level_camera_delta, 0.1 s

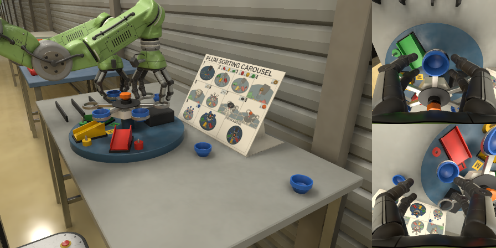R -111 297 949, 0 100 0, -86 0 51, 80, tips 18 -48 147, 18 48 147, -18 48 147, -18 -48 147. L -294 347 1169, 0 100 0, 85 0 53, 65, tips 18 41 147, 18 -40 146, -18 -40 146, -18 41 147. Base. Camera 489, 0 39 92, 100 0 0

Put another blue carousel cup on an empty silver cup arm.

R540521488500514500511t500495500i500506500m500505500r500494500 L498487505t500500500i500500500m500500500r500500500 B500500500
